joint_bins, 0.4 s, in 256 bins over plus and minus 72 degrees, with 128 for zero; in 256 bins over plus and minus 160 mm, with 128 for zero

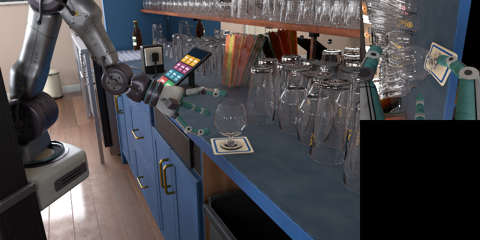R joints 68 14 143 -41 -164, 222 -398 988, 34 -84 -43, 11 49 -87, 105, tips 0 -69 123, 32 19 123, -62 36 122. Torso joints 551. Camera -480 -671 1259, 84 42 -35, 43 -90 -5

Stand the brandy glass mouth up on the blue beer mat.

130 102 130 163 130 225 128 128 128 128 128 128 128 128 128 128
